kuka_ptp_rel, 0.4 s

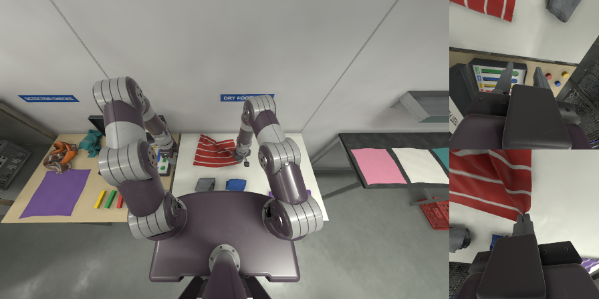R joints -15 68 3 104 1 4 -10, 420 -95 927, 1 0 -100, 40 -92 0, 3. L joints 15 37 22 107 -4 19 -102, 377 280 1041, -10 0 -100, -100 0 10, 45. Torso joints 917. Base. Head 0 60. Camera 10 1 1775, 50 0 -87, 0 -100 0

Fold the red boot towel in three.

R: PTP_REL {A1 0.45, A2 -0.18, A3 0.08, A4 0.35, A5 1.23, A6 -0.14, A7 -1.93}
R: GRIP(2.1)
L: PTP_REL {A1 -0.04, A2 -0.01, A3 0.00, A4 0.00, A5 -0.03, A6 0.01, A7 0.07}
